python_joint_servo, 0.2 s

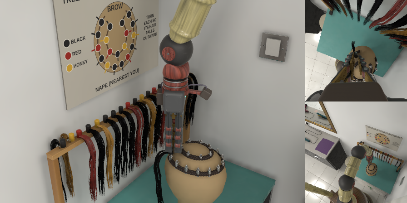R joints -14 34 32 92 0 22 -22, 560 134 997, 0 0 -100, 59 -81 0, 12. Torso joints 476. Base. Camera 15 746 1543, 64 -62 -45, -70 -72 0
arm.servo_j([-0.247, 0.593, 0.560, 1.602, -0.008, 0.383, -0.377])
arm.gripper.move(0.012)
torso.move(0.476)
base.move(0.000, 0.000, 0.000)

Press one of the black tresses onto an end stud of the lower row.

arm.gripper.move(0.000)
